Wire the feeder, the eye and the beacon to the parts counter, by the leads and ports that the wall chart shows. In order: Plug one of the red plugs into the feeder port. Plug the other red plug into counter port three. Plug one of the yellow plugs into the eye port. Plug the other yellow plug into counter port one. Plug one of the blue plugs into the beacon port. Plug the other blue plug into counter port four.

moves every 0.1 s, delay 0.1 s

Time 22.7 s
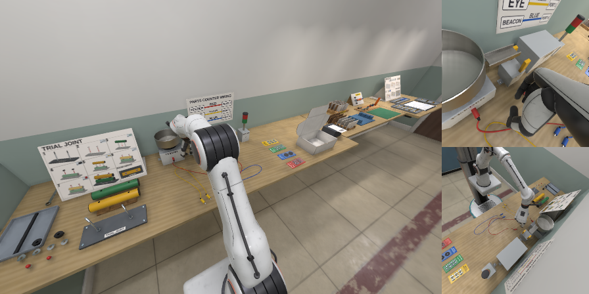C537 R453654435469594490552526581009t524545655i525589657m509562605r486557594l470556584e503552323

R533501509503484504500
R533504509505484503500
R533506508506484502500
R532507507507486501500
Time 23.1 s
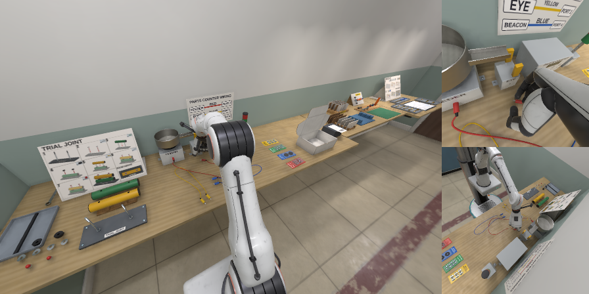C537 R467655439467593486528524593009t524545655i525589657m509562605r486557594l470556584e512550324

R529509507508488500500
R524511505507491499500
R518512503505494499500
R511509501503496499500
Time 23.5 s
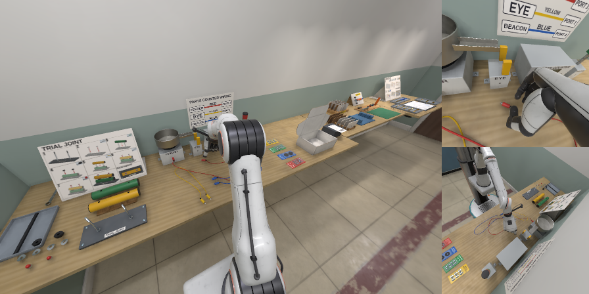C537 R479659442470595490511514598009t524545655i525589657m509562605r486557594l470556584e516550325

R505504500
hold
hold
hold
hold
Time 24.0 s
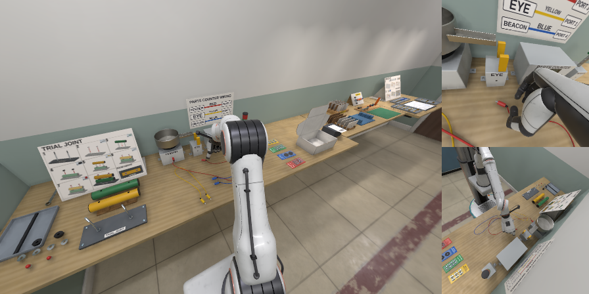C537 R481661443471595491509513599009t524545655i525589657m509562605r486557594l470556584e517550325

R495506499500501502500
R490513500501501504500
R488518500501501505500
R488518500501501505500
